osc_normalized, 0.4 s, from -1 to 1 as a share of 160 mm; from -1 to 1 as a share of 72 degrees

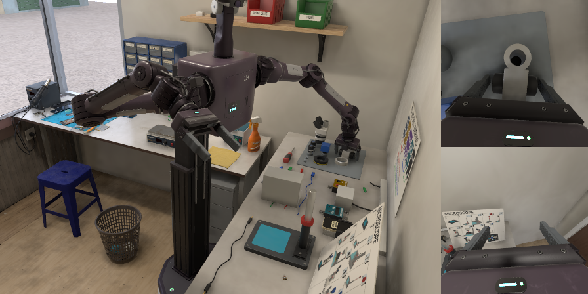R 399 -439 528, 90 -6 -42, 2 -98 20, 110. L 361 724 26, 0 35 -94, 100 0 0, 104. Base. Camera 835 -1000 904, -55 70 -46, 78 63 3

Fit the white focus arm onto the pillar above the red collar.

[-0.001, -0.002, 0.000, 0.000, 0.000, 0.000, -1.00, -0.001, 0.001, -0.001, 0.000, 0.000, 0.000, -0.27, 0.000, 0.000, 0.000]
